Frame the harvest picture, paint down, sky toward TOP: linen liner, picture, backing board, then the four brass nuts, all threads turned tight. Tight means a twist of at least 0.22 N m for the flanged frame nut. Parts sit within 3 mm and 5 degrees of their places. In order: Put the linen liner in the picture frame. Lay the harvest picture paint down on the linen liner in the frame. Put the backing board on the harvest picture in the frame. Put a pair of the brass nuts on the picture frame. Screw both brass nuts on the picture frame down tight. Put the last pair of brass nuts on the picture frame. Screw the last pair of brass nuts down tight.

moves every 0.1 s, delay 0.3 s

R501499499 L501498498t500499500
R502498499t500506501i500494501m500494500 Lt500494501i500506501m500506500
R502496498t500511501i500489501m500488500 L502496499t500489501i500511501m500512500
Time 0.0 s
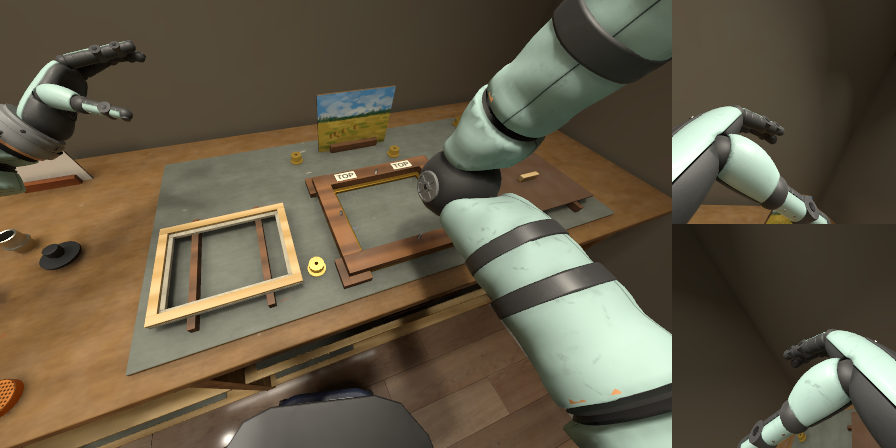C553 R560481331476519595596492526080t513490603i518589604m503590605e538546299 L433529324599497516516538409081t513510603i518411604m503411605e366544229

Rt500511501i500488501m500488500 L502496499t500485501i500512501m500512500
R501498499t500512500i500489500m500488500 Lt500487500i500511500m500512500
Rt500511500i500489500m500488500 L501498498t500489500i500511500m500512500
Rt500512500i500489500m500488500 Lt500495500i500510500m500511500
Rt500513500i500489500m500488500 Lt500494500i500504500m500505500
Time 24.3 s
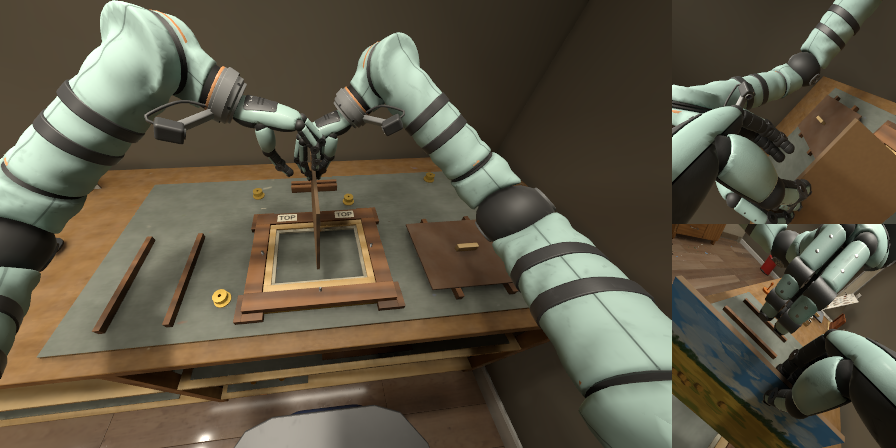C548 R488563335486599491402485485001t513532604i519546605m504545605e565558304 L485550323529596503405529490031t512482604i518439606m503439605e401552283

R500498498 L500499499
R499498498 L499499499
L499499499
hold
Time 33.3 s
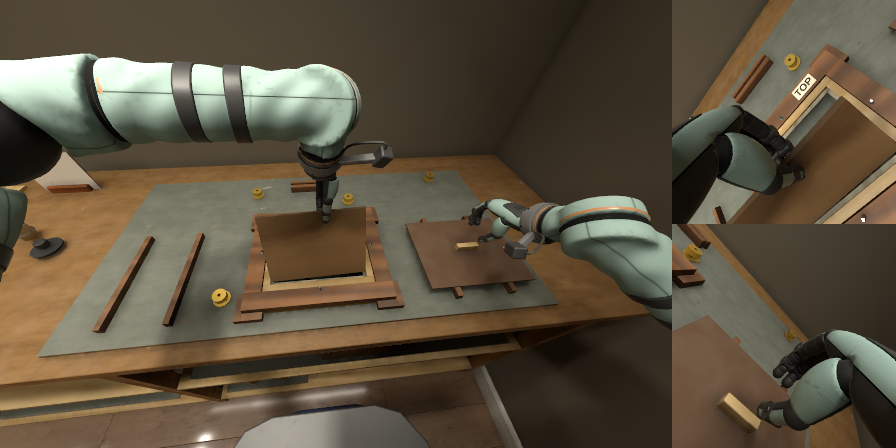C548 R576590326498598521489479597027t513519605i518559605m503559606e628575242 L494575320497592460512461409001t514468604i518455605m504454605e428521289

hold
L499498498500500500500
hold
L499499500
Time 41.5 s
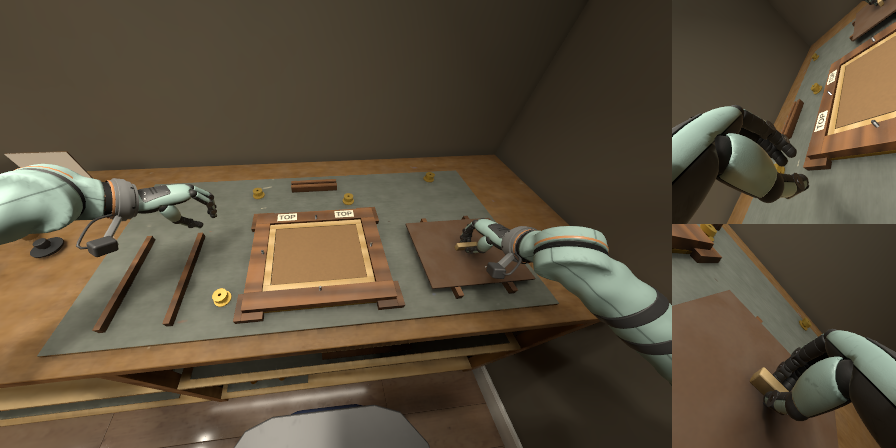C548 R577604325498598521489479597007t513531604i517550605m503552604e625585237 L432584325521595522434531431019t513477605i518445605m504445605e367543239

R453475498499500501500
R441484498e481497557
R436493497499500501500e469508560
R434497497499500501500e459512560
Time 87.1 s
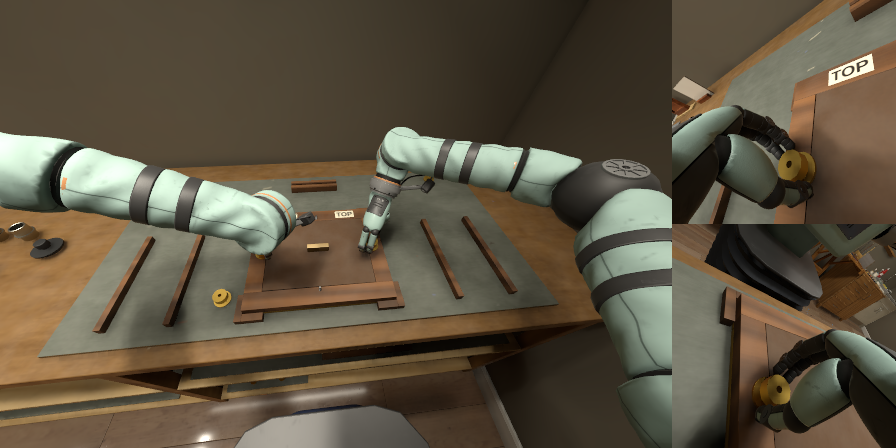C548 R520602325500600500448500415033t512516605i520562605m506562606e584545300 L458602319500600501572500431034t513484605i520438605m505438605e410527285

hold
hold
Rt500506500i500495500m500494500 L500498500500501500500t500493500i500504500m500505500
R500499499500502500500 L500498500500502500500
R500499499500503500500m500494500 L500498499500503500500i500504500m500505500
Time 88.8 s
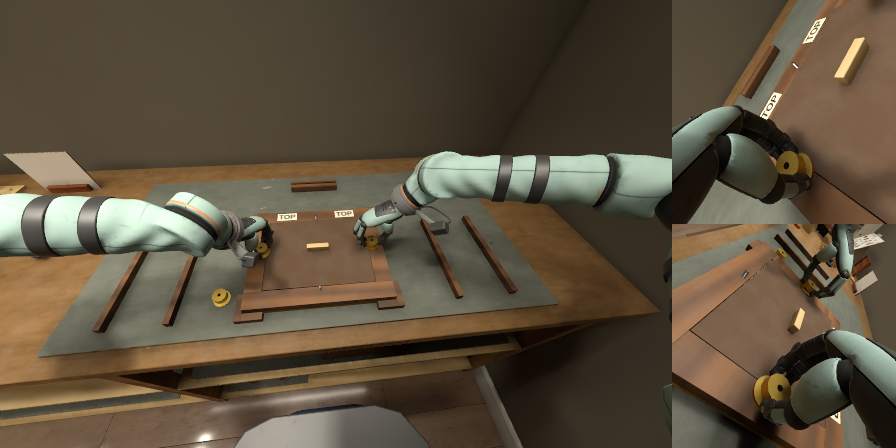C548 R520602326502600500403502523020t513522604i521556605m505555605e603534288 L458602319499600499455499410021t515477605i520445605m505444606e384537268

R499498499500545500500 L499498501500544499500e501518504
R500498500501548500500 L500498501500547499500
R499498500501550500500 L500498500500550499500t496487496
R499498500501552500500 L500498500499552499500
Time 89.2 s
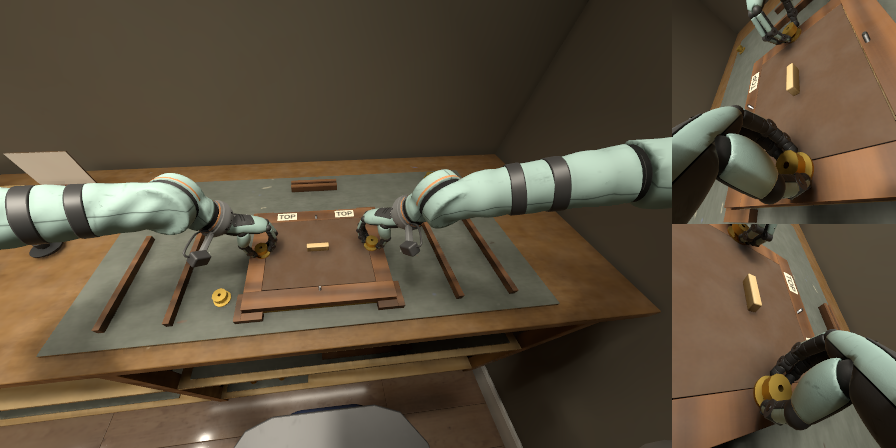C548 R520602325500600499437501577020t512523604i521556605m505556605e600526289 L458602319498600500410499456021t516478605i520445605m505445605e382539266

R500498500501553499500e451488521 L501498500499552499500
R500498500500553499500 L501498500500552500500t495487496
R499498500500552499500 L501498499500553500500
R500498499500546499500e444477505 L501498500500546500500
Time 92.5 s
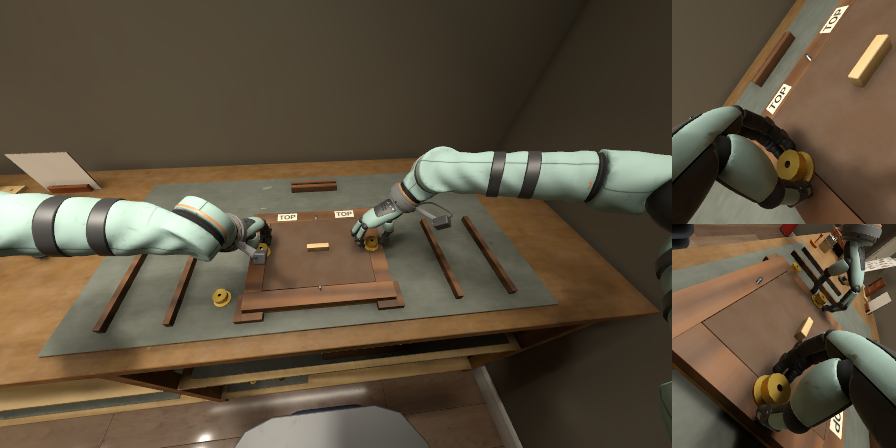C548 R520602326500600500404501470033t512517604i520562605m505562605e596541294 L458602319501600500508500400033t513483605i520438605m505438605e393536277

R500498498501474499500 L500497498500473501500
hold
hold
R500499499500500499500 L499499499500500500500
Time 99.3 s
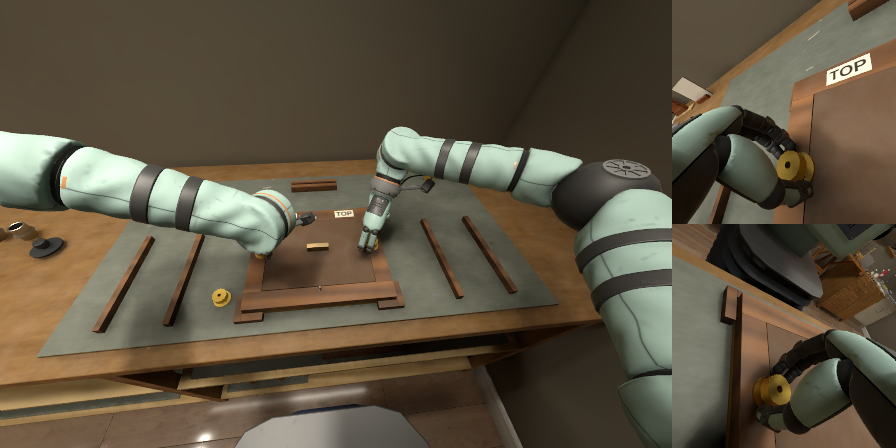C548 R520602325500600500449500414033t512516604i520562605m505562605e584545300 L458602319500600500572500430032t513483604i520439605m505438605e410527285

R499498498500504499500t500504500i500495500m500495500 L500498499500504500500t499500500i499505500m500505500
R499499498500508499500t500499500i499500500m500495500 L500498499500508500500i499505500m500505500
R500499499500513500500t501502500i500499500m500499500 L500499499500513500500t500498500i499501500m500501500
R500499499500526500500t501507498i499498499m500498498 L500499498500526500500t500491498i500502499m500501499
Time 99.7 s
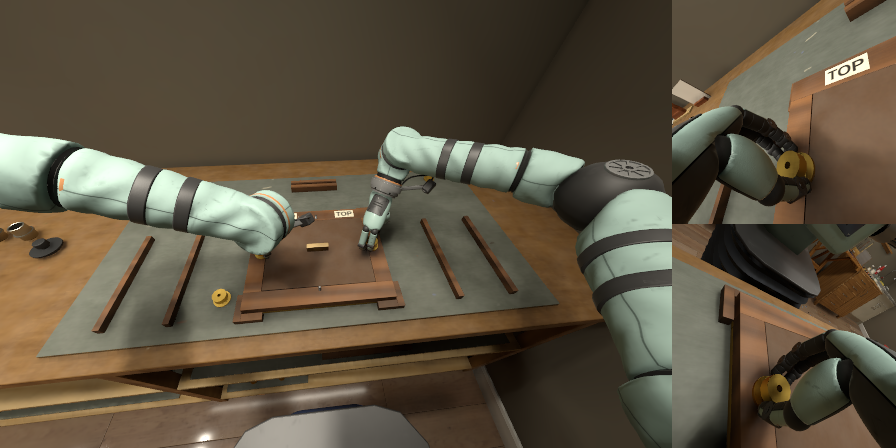C548 R520602325500600500445500417024t512520604i520557605m505556605e584545300 L458602319500600500569500428024t513480605i520444606m505444605e409527284

R501499499500542500500t502513497i500494499m500496498 L501499498500542499500t501486497i499505498m500503498
R501498499501550501500t502514496i499494498m500495497e533490481 L501499499500550499500t500485496i499507498m500505498e456520474
R500498499501552501500t503513497i499493498m500494498 L500499499500552500500m500506497
R500498499500552500500t503513497 L500498499501552500500i499507498m500507497
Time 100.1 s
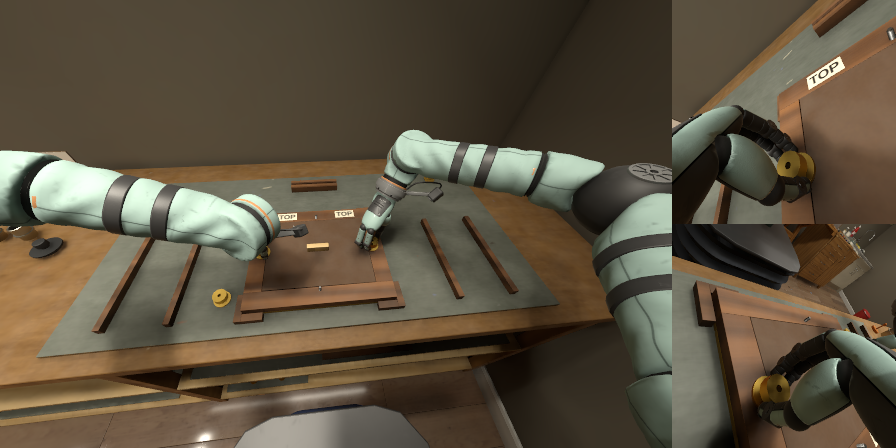C548 R520602325501600500422501437022t512521604i520556605m505555605e589545298 L458602319500600499544500410022t513479605i520445606m505444605e403530282

R500498499500552500500 L500499499500552499500m500507498
R500498499501549501500e500463492 L499499499500549499500
R500498498501543501500 L499498499500544499500
R500498498500540501500e493487500 L500499499500541499500
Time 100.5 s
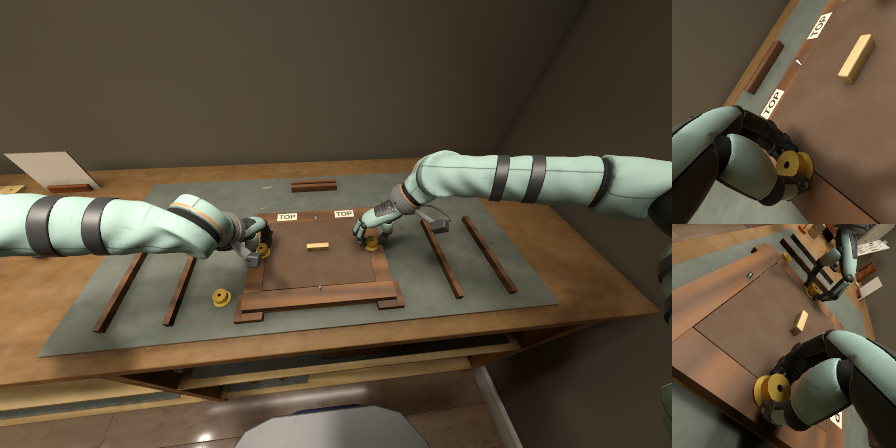C548 R520602326502600500402502520021t512522604i520556605m505555605e603535289 L458602319499600499459499409021t513478604i520445605m505444605e384537268

R500498499500543501500 L500499500500542499500e500514503
R500498499500546500500 L500498500500544499500
R499498499501549500500 L500498499499548499500
R499498500501551500500e465493520 L500498499499551500500
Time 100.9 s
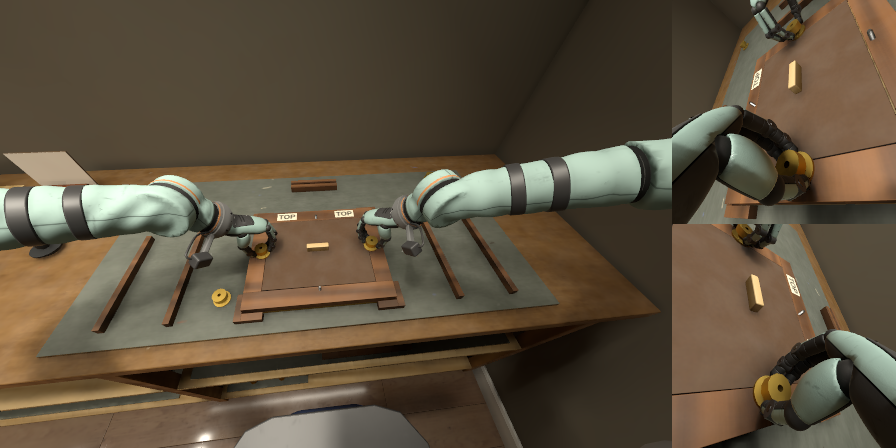C548 R520602325500600499427501569021t511522604i520556605m505556605e601527287 L458602319499600501416499445021t514478604i520445605m505445605e382536265

R499498500500552500500 L501498499499552500500
R499498499500552499500 L501498499499553500500
R499498499500552498500e444483515 L501498499499553500500
R499498499500550498500e438474507 L501498499499550500500
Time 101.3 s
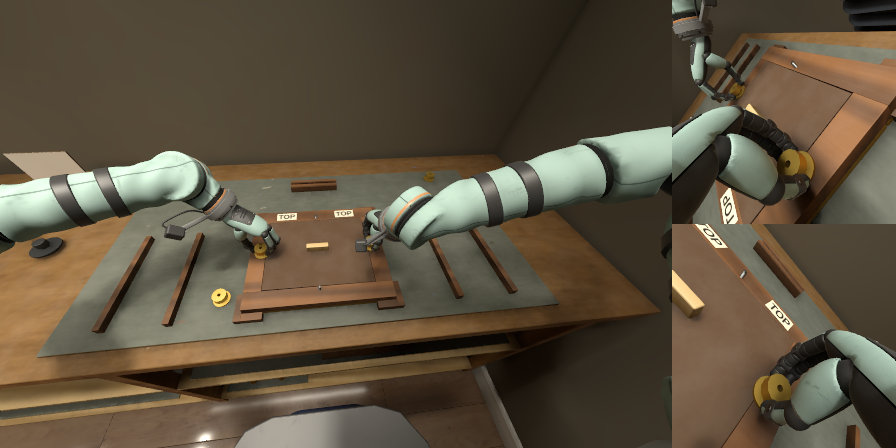C548 R520602326498600499503501600021t511522604i520556605m505555605e587525295 L458602319499600501403499525021t514478604i520444605m505445605e389547274

R500498499501533499500e455478501 L500498499500533500500
R500497499501513499500t505513497 Lt498487497i499508498
L501498499
Rt504511497m500495498
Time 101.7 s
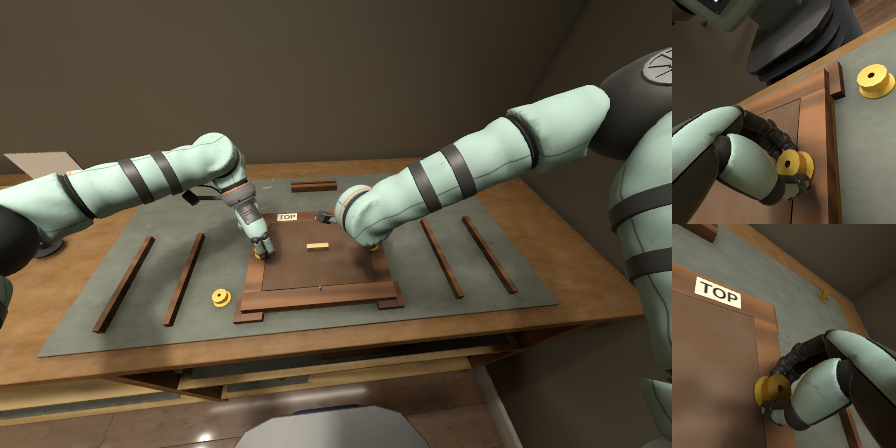C548 R521603326499600501564500577021t511522604i520555605m505555605e566516298 L458603319501600501440500580021t514478604i520444605m505444605e402550283

Rt503509498i499495499m500496499
hold
Rt502505499i499497499m500498499 Lt499493498i499504499m500504498
R500498499500499500500t500501500i500499500m500499500 L501498499500499500500t500499500i500501500m500501500
R500498500500498500500t500499500i500501500m500501500 L501498499500498500500t500501500i500499500m500499500
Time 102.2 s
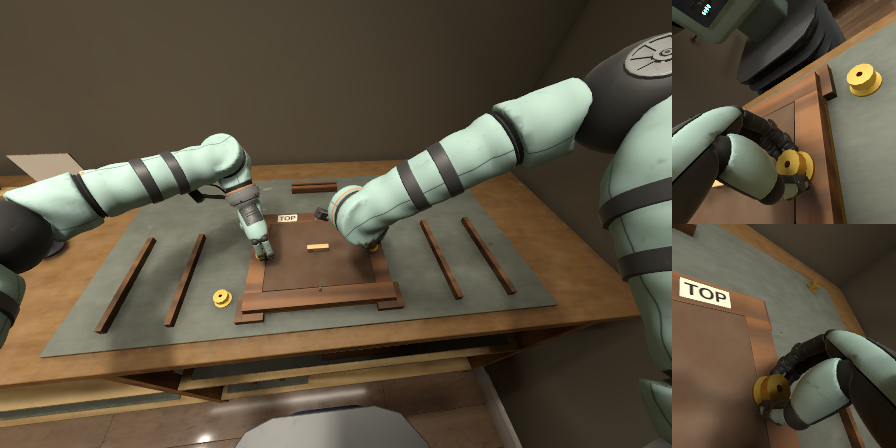C548 R520603326499600501565500576021t512522604i520556605m505555605e565516299 L458603320500600501441499581021t513478605i520445605m505444605e402550284

R500498499500496500500t500499500i500501500m500501500 L500498499500497500500t500501500i500498500m500498500
R500498499500494500500t501498500i500502500m500502500 L500499499500494500500t500502500i500498500m500498500
R500499499500490500500t500498500i500503500m500503500 L501499499500490500500t500502500i500497500m500497500
R500499499500480500500t500496500i500504500m500504500 L500498499500480500500t500505500i500495500m500495500
R500499499500464500500t500497500 L500498498500464500500t499503500
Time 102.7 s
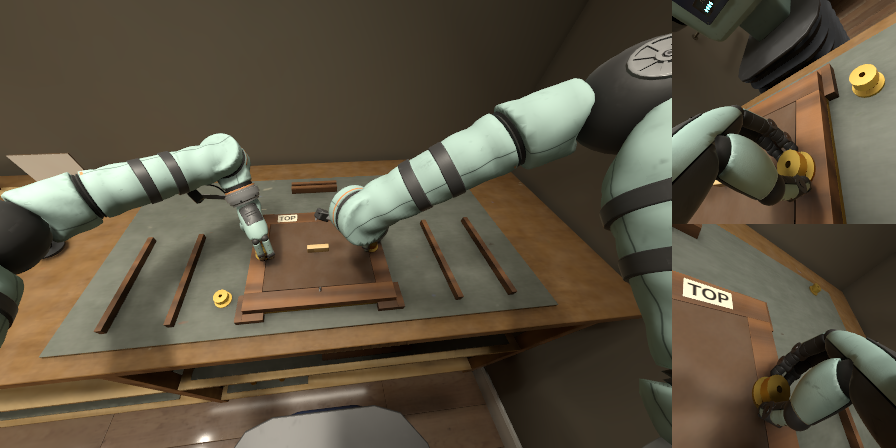C548 R520603326500600500563500578024t512520604i520557605m505557606e566516299 L458603320500600501438499579024t514480605i521443606m505443606e402550283

R501499498500453500500m500503500 L500499498500452500500
R501498498500449500500 L500499499500448500500e469492475
R501498499500447500500e548515483 L501498499500448500500
R501499499500447501500 L500498499501448500500i499500500
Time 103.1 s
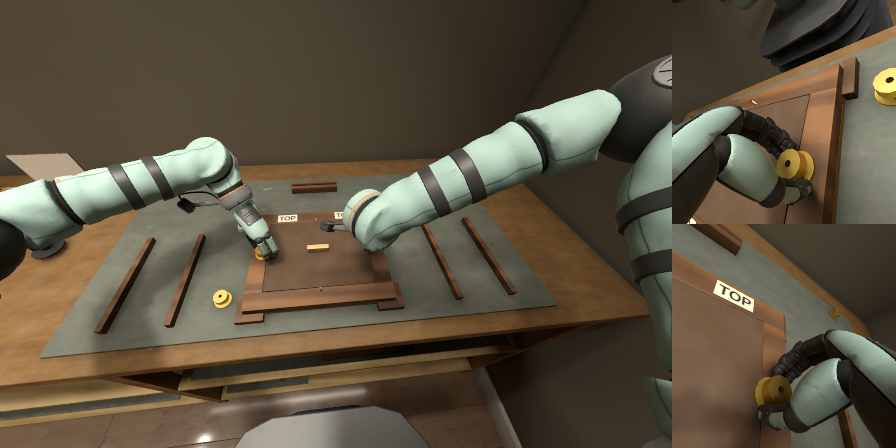C548 R520603326500600500534500594031t512517604i520561605m505560606e575519298 L458603319499600501416499555032t513483605i521438606m505438606e395550279

R501499499500451501500i500501500 L500498500501451499500
R501499499500458501500e512495490 L500498499500458499500e497489494
R500499499499463501500 L500498499500464499500e501485498
R500498500500466500500 L500499499501466499500
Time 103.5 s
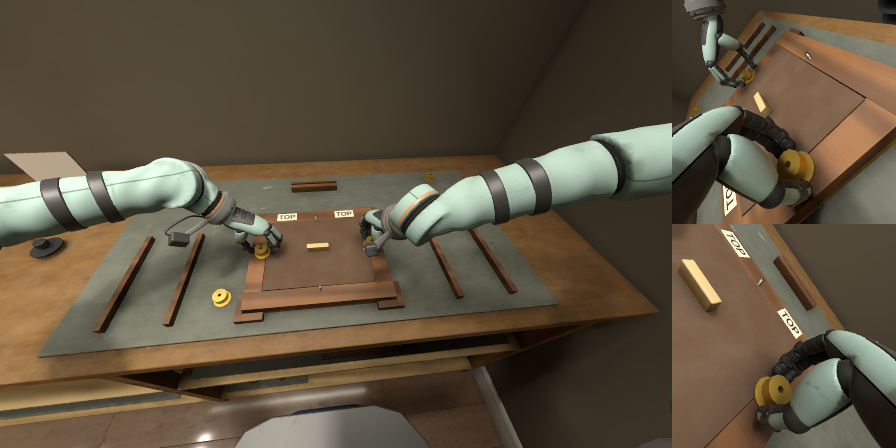C548 R520602326501600500450501587033t512516604i520561605m505562606e598525289 L458602319498600500405498470034t513483605i520437606m505437606e382540267

R500498501501468500500e502509502 L500498499501467500500
R500498500501468500500e513536503 L500498499500468500500
R501499499500466500500 L501498500500466500500
R501499498499458500500 L501499500500458500500
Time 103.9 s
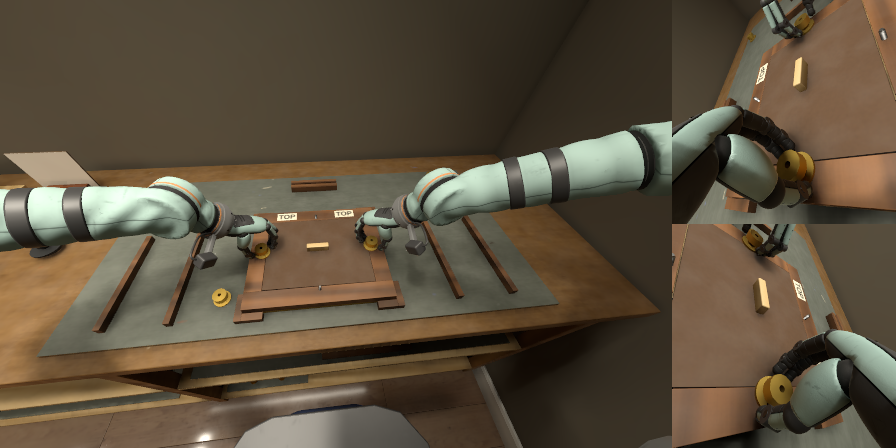C548 R520602326501600500412501547033t512516604i520562605m505562606e599522288 L458602319499600500434500425034t513484605i520437606m505437606e383536266

R499498498499450501500 L500498500501451500500
R499498498500448501500 L500498499501448500500
R499498498500448501500 L500499499500447500500e543485530
R500499498500448500500e463517521 L500499499500447501500
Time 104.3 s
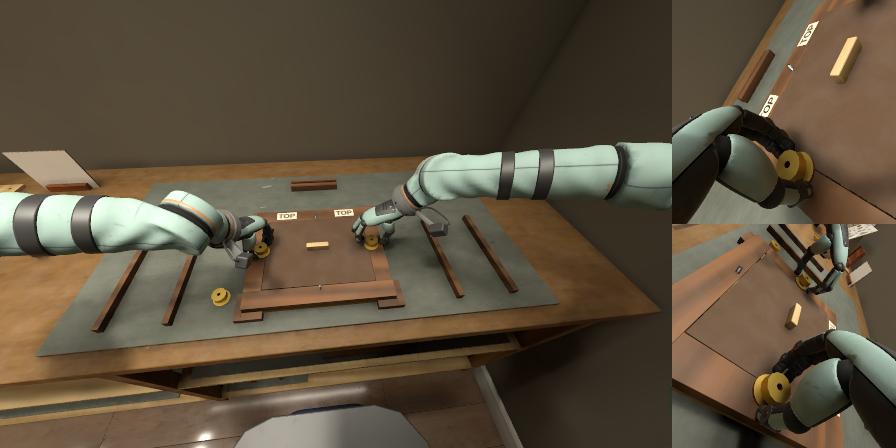C549 R520602326502600500400502492033t512516604i520562605m505562606e599537292 L458602319500600499486499401034t513484605i520437606m505437606e389536273

R500499498500452499500 L500498498500453501500
R500500498500472499500 L500498498500472501500
R499498499501491499500
R499498498
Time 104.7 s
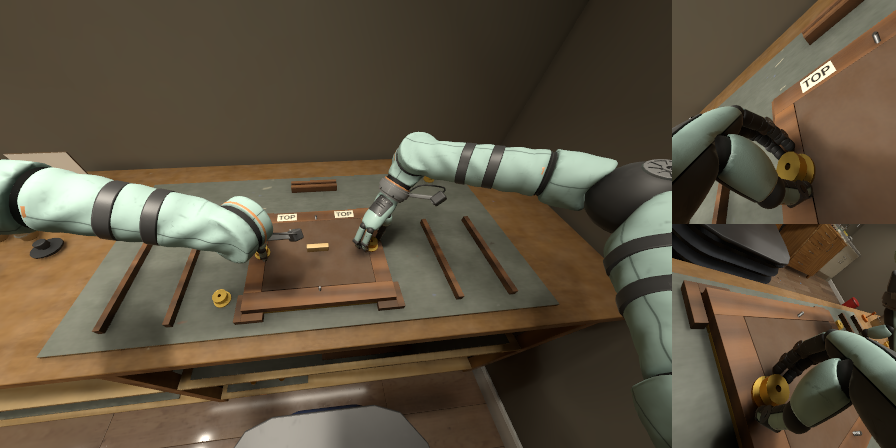C548 R520602325499600500435499424033t512516604i520562605m505562606e585545300 L458602319501600501559500420034t513484605i520437606m505437606e407529284

L499499498500499500500
L500499499
hold
Rt500504500i500496500m500496500 Lt500496500i500505500m500504500
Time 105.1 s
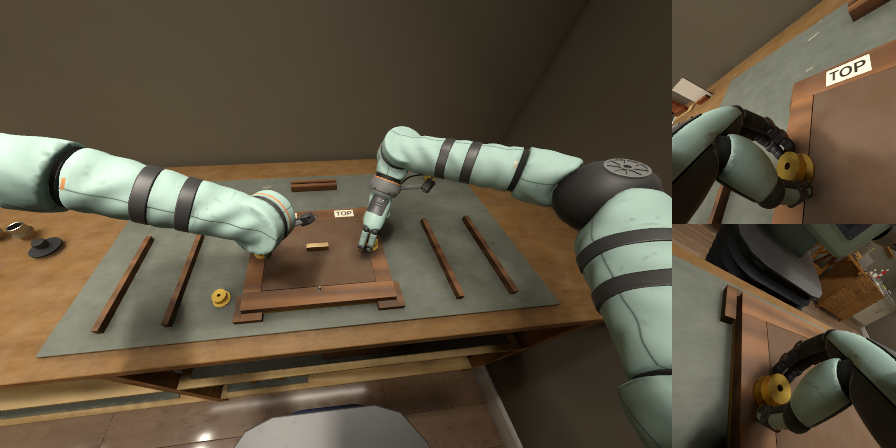C548 R520602325500600500448500414033t512516604i520562605m505562606e584545300 L458602319500600501572501430034t513484605i520437606m505437606e410527285

Rt500505500i500495500m500494500 L500499499499501500500t500494500i500506500m500506500
R500498498500502500500t500505500i500495500 L499498498500502500500i500506500
R500498498500504500500t500505500i500495500m500494500 L499498498500504500500t500495500i500506500m500506500
R500498499500505500500t501500500i500495500m500494500 L500499499500505500500t500500499i500506500m500506500
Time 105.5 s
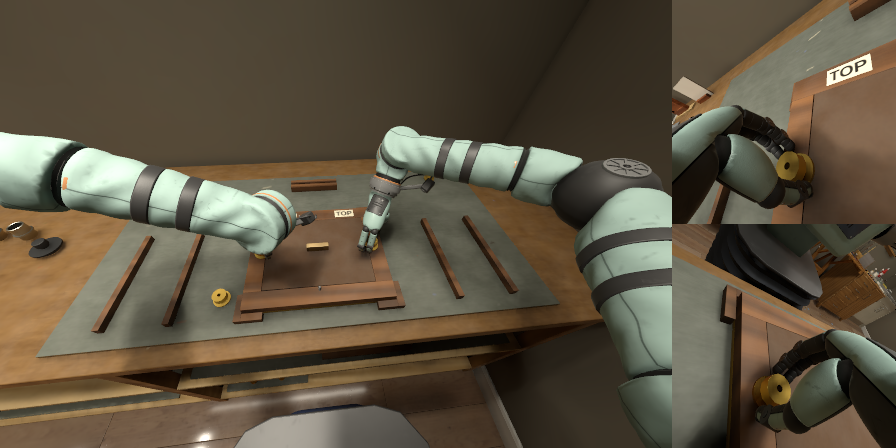C548 R520602325500600500448500415030t512518604i520561605m505561606e584545300 L458602319500600500572500431030t513482605i520439606m505439606e410527285

R500499499500508500500i500495500m500499500 L500499499500509500500i500502499m500506499
R500499499500516500500t501504499i500498499m500497498 L500499499500516500500t500494499i500503499m500502499
R500499499500532500500t501510498i499497499m500496498 L501499499500531499500t500487498i500505498m500503498
R501499499500545500500t501515496i499495498m500493497 L501499498500545499500t500485497i499506499m500504498
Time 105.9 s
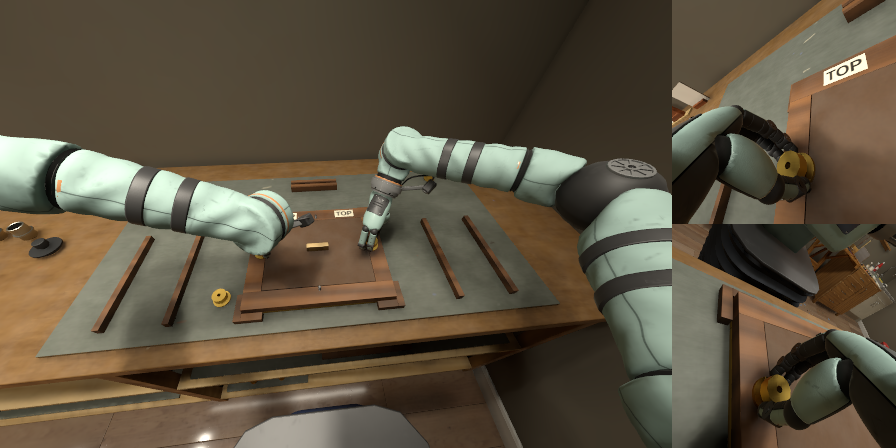C548 R520602325500600500444500417023t512520605i520556606m505556606e585545300 L458602319500600500568500427023t513480605i520444606m505444606e409528284

R501498499500551500500m500494498e531487481 L500499498500551500500t501488497
R500499499500552500500t502514496i499494498 L500499499500552500500t501488497m500506498
R501499499501553500500 L500499499500553500500t501487496i499508497m500506497e469506472
R501499499501552500500 L500499499500552499500t501486496m500507497
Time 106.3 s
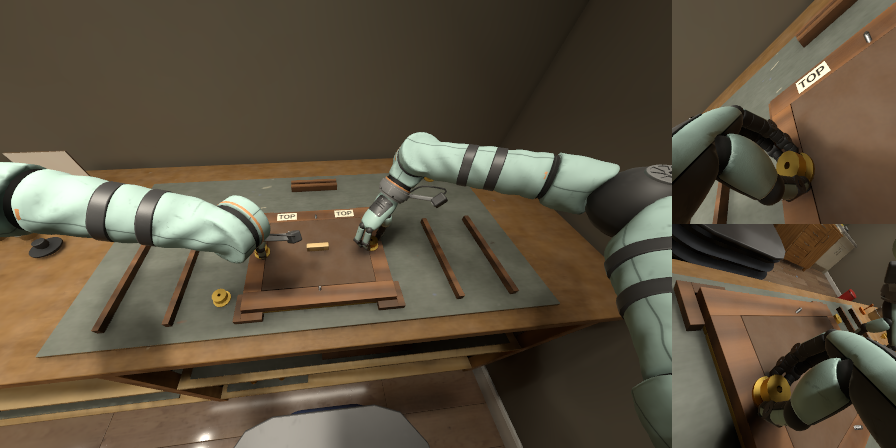C548 R520602325501600500409501458021t511522604i520555605m505555605e598542293 L458602319500600499521499402021t513478605i520445606m505445606e392536275

R500498499500546501500t503513497i498493498m499493497e497465494 L500499499500546499500
R500498498500540501500 L500499499500541499500
R500499498500540500500 L500499500500540499500
R500499499500544500500e491500507 L500499500500543500500e501519505
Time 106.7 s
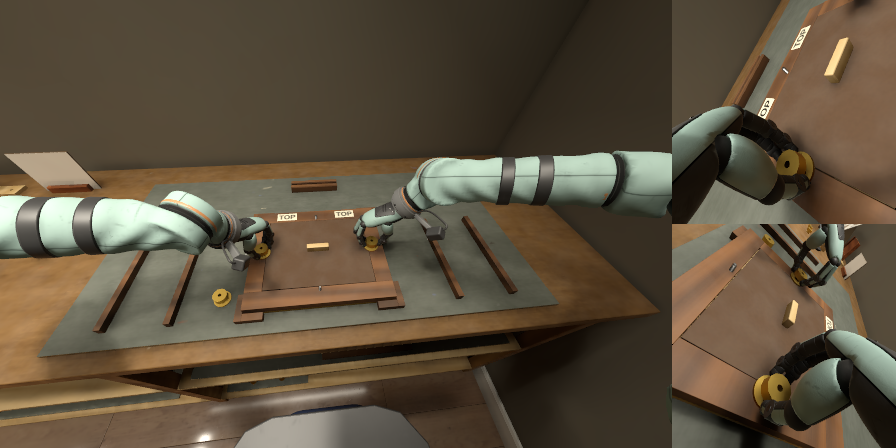C548 R520603326502600500403502526020t512522604i521556605m506555605e603533288 L458602319499600499454499411021t513478604i520445605m505444605e384538268

R500498499501548501500 L501498499500547500500
R500498499501550500500 L501498499500551499500
R500498499501552499500 L501498499500553499500
R500498499501553499500e451487521 L501498498500553500500t498486496
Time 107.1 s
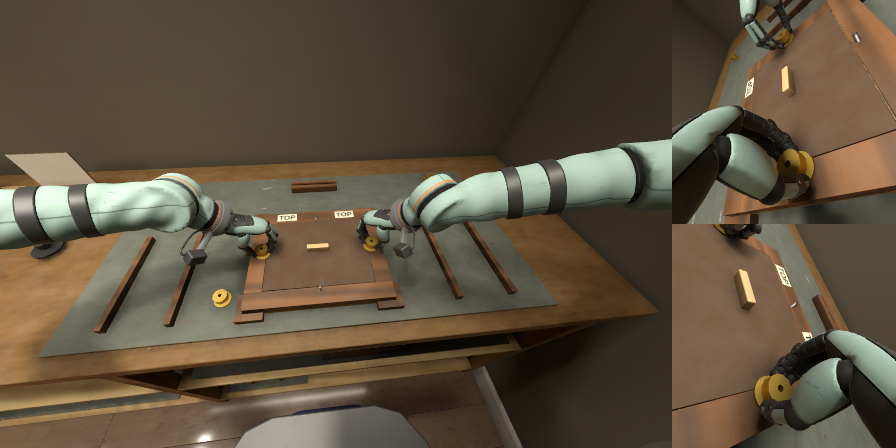C548 R520603326500600499437501578020t512523604i520556605m505556605e600527289 L458603320499600500411499455020t515478604i520445605m505445605e382540266

R500498499500552499500 L501498498500553500500
R500498499500552499500 L500498499500553500500
R500498499500546499500e443474504 L501498499500546501500
R500498499500527499500 L501498499500527501500
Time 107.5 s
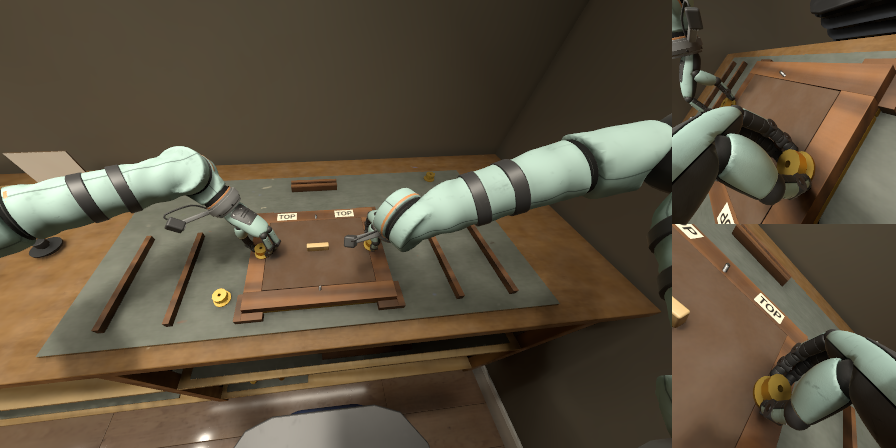C548 R520602326499600500519501598020t512522604i520555605m505555605e580522297 L458602319500600501408500540020t514478604i520445605m505445605e393550277

hold
hold
R500498499500500499500
hold
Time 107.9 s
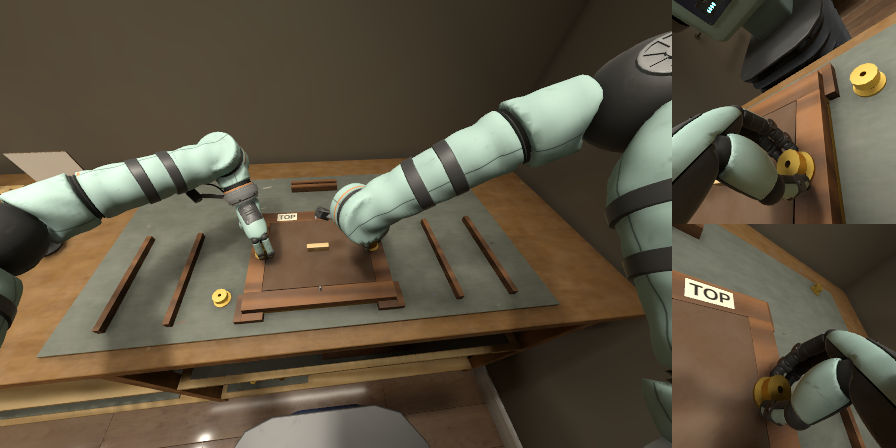C548 R521602326499600500566501575020t511522604i520555605m505555605e565515298 L458602319501600500441500581020t513478604i520445605m505445605e402550283

Rt502509498i499496499m500496499 Lt499491498i499505499m500504499
R500498499500499500500t500502500i500499500m500499500 L500498499500499500500t500498500i500501500m500501500
R500498499500497500500t500499500i500501500m500501500 L500498499500498500500t500501500i500499500m500499500
R501498499500496500500t500499500i500501500m500501500 L501498499501497501500t500501500i500499500m500499500
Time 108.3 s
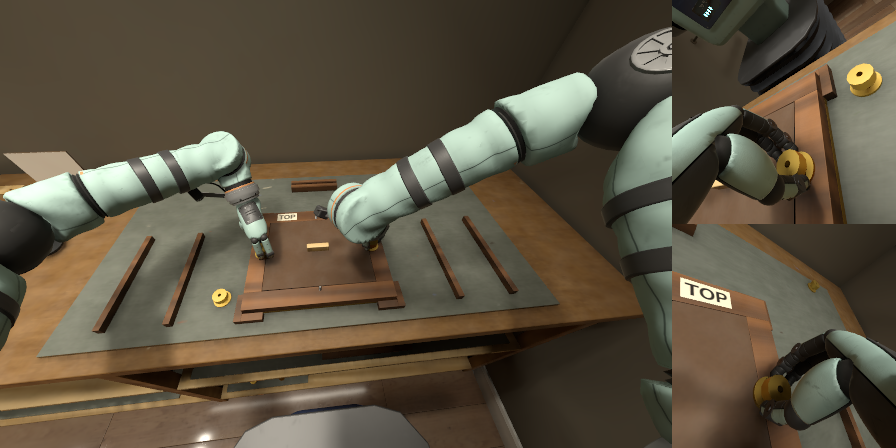C548 R520602326500600500566500575020t512522604i520555605m505555605e565515298 L458602319500600500441500581021t513478604i520445605m505445605e402550283

R501499499500495500500t500498500i500502500m500502500 L501499499501495500500t500502500i500498500m500498500
R500499498500491500500t500498500i500503500m500503500 L500499499500491500500t500502500i500498500m500498500
R500499498500483500500t501496500i500504500m500505500 L500499498500483500500t500505500i500495500m500495500
R501499499500467500500t501497500i500504500 L500498498500467500500t499503500e478497485
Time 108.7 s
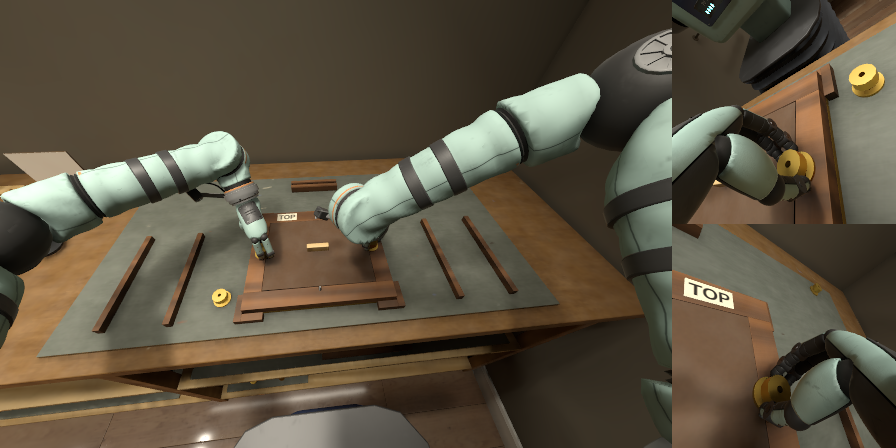C548 R520602326500600500562500578024t511520605i520557605m504557605e566515298 L458602319500600501438499578024t514480605i521443606m505443606e401550283

R501498499500454500500m501503500 L500498499500454500500i499497500
R501498499500449500500 L501498499500448500500m501499500
R501499499500448501500e549516484 L501499499500447500500
R501499499500448501500 L500499499500448499500
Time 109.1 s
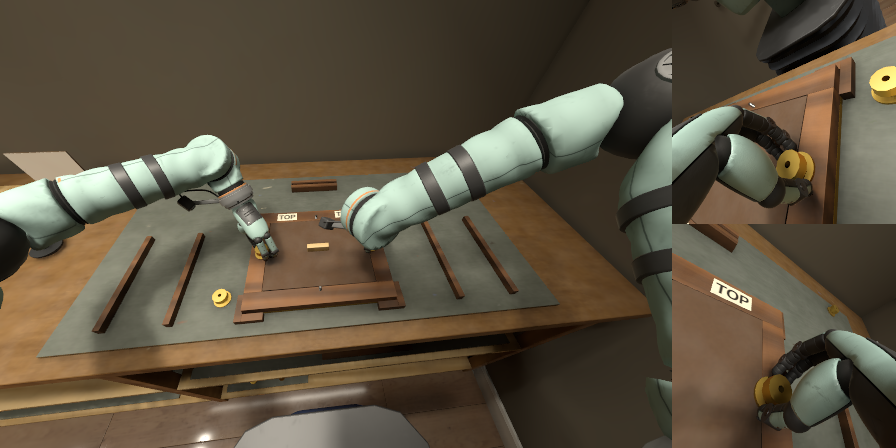C548 R520603326500600500529500596032t512517605i520561605m505561605e580520297 L458602319499600501413499550032t513483605i521438606m505439606e392549276

R501499499500449501500 L499499499501450499500e486477483
R500498499500456501500 L500498499501457499500
R500498499500462501500e500485494 L501498499500463499500
R500499499500465500500e495485498 L500499499500466500500
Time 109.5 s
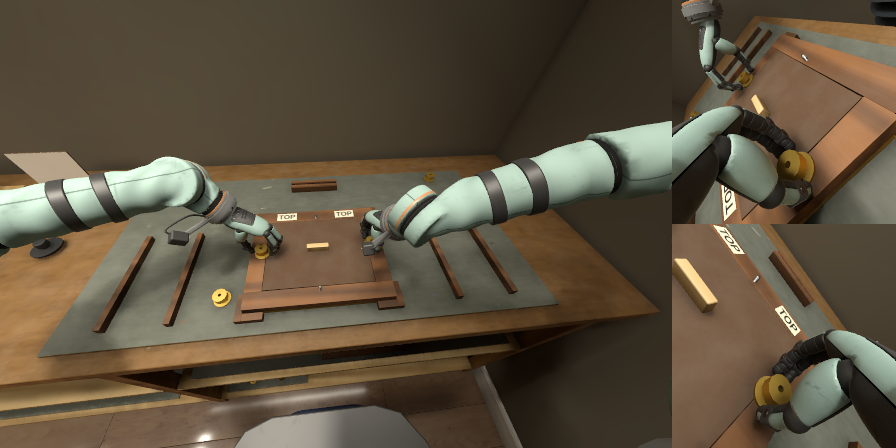C548 R520603326501600499453501589033t512517604i520562605m505562605e597524290 L458603319499600500404499474033t513483605i520438606m506438606e382542267

R500498501501467500500e502506501 L499498499500467500500
R500499501501469500500e511529502 L500498499500467500500
R500498499500467500500 L501498500501467500500
R501499498499460500500 L501499500501460500500
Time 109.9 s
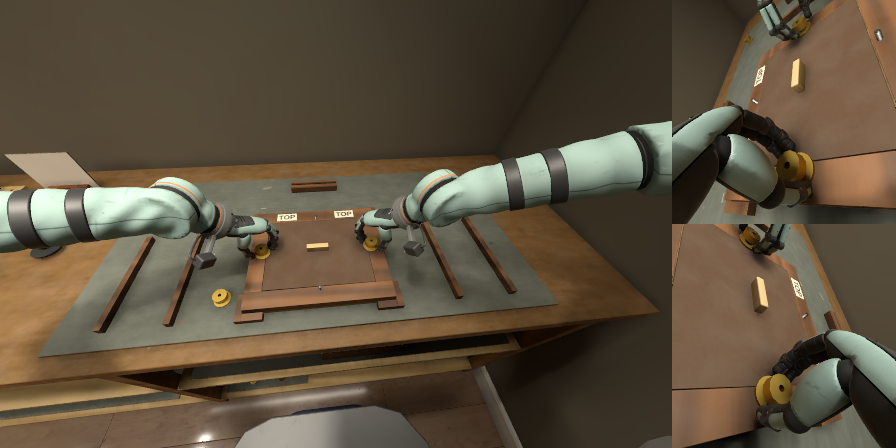C548 R520603326501600500413501549033t512517604i520562605m505562605e598522288 L458603319499600500432499427033t513483605i520438606m506438606e382537266

R500498498500452501500 L500498500500452500500
R499498498500448501500 L500498499500449500500
R499499498499448500500 L500498499500448500500
R499499498500448500500 L500499499500447500500e548482529
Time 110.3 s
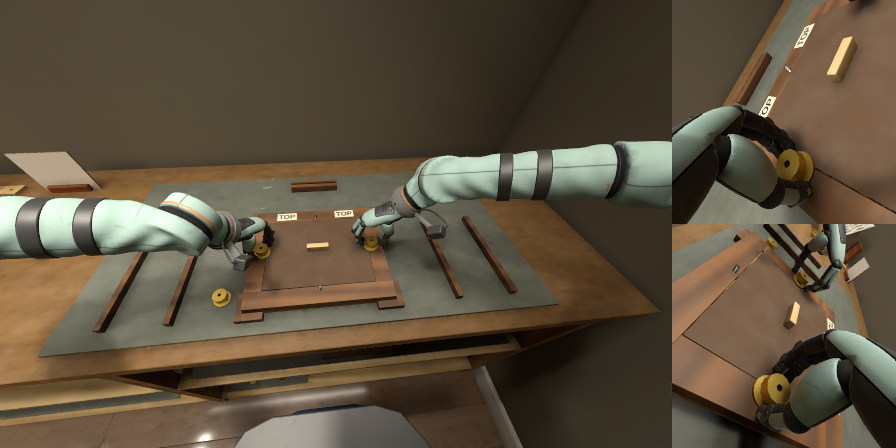C548 R520602326502600500400502505033t512517604i520562605m505562605e600533290 L458602319499600500473500404033t513483605i520438606m506438606e385537270

R500498498500450500500e462515519 L500499498500449501500
R500498498500467499500 L500498498500467501500
R500499498501488499500 L500498498500488501500
R499498498501498499500
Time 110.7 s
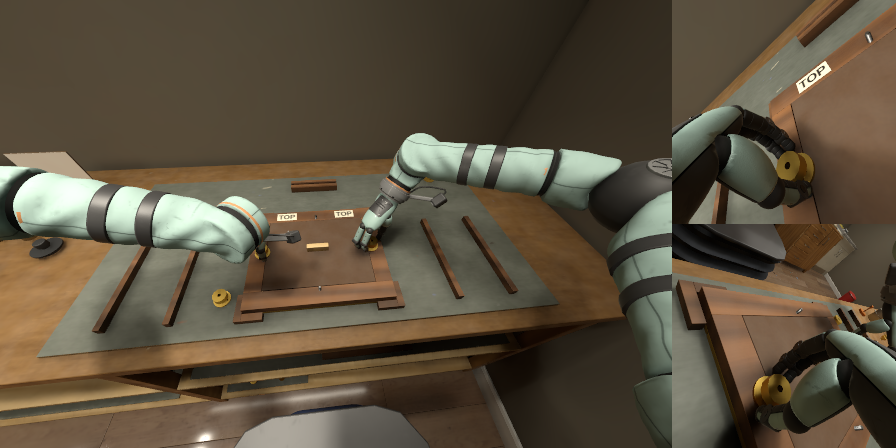C548 R520603326500600500426500433033t512517604i520562605m505562605e590543297 L458603319501600500549499413033t513483605i520438606m506438606e401533281

hold
hold
hold
R500499500500501500500t501506500i500495500m500494500 Lt500494500i500506500m500506500
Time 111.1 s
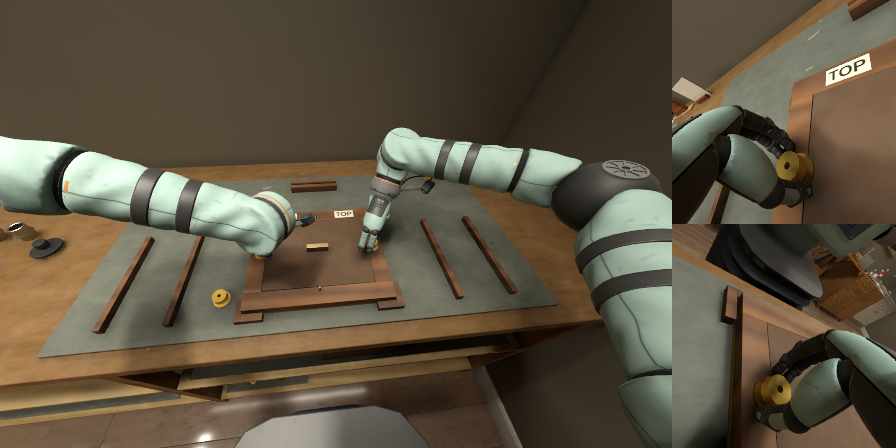C548 R520602325500600500448500414033t512517604i520562605m505562605e584545300 L458602319500600501572500430033t513483605i520438606m506438606e409528285

R500499499500502500500 L500498499500501500500
R500498499500503500500i500495500 L500498499500503500500i500506500m500506500
R500498499500505500500t500502500i500495500m500494500 L499499499500505500500t500500499i500506500m500506500
R500498498500508500500t500499500i500495500m500499500 L499499499500508500500i500506500m500501500
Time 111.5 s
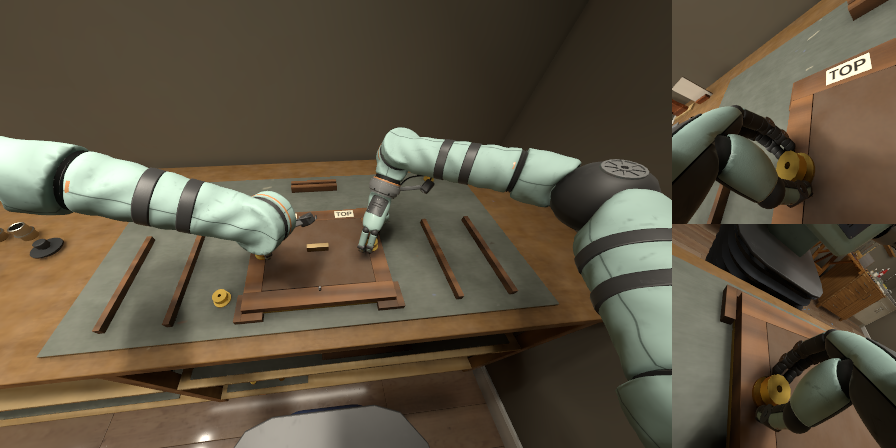C548 R520603326500600500448500415031t512517605i520561605m505561606e583545300 L458602319500600500572500430031t513483605i520439606m506439606e409528285

R500499499500514500500t500504499i500498499m500498499 L500499499500515500500
R500499499500530500500t501509498i499498499m500497498 L501499498500530500500t500493499i500502499m500502498
R500499499500545500500t501513497i499496499m500495498 L501499498500544499500t500489498i499503498m500505498
R500498499501551500500e532488481 L500498498500551499500t500487498i499505498m499507498
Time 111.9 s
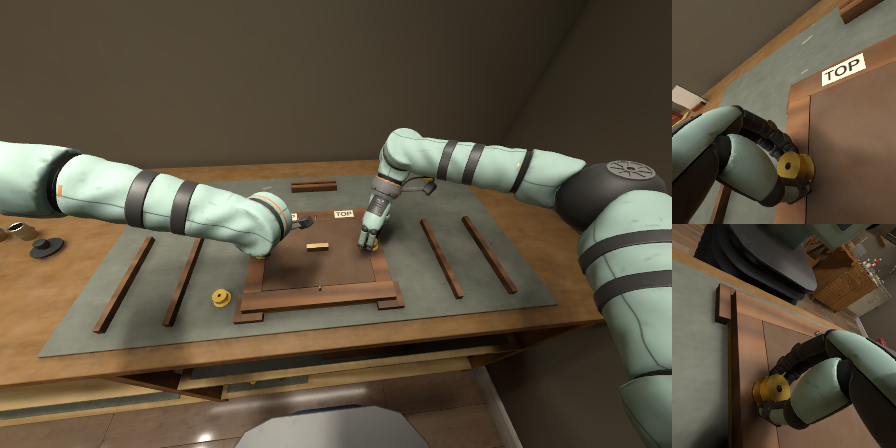C548 R520602326500600500439500421024t512520605i520556606m506556606e587545299 L458602320500600500564500423024t513481604i520446606m506445606e406530283

R500498499501552500500t502511497i499494498m499495498 L499498498500552500500i499506498
R500499499500552500500i499494498 L499499499500552500500
R500499500500551500500e507468489 L499499499500552499500i499507498m500507497
R500498499500546501500e497464494 L499499499500547499500
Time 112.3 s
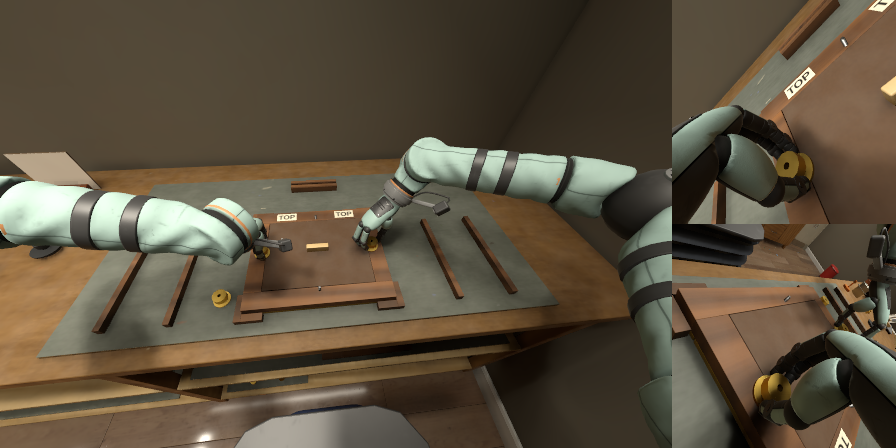C548 R520603326501600500403501475021t512522604i521556606m506556605e600540291 L458602319500600499504499400021t514479604i520445606m505444606e388538273

R499498498500541501500 L499499499500542499500
R499498498500540500500e497498501 L499499499500541499500e498500498
R500498499500543500500 L499498500500543499500
R500498500501547500500 L499498500500546499500
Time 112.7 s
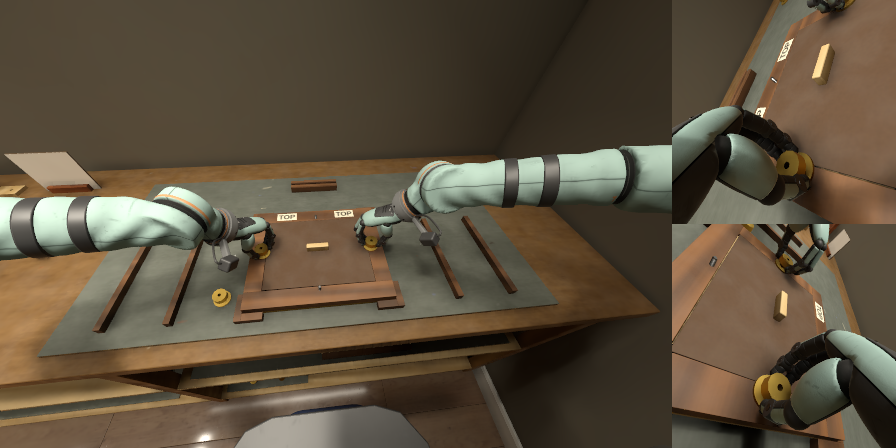C548 R520603326501600500408501539021t512522604i521556605m505556605e602529288 L458602319499600500442499419021t514478604i520445606m505445606e382538266

R499498500501551500500t505510498m500493498 L500498500500550499500t497490497
R499498500501553500500 L500498499500552499500
R500498500501553499500 L500498499500553499500
R500498500501551499500e449484519 L500498499500551500500t495492498i499507498m500505498e533509529
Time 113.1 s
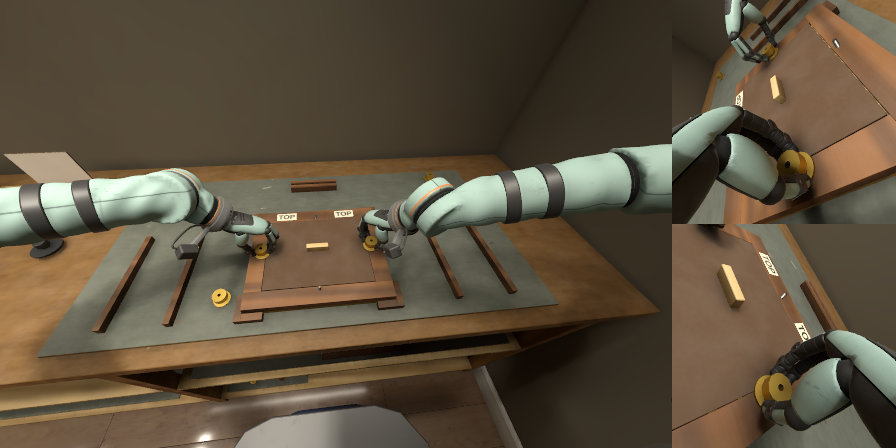C548 R520603326500600499458501591021t511523604i521556605m505557605e596529292 L458602319499600500402499480021t515478604i520444606m505445605e384544269

R499497499501546499500t508511498m500496499 L500498498500546500500m501504499
R499497499500542498500e453480508 L500498497500541500500t495490498i499509498
R498498499499532498500e453474501 L500498498500532500500i499508498
R498497500500517499500e469480498 L499498499500516501500
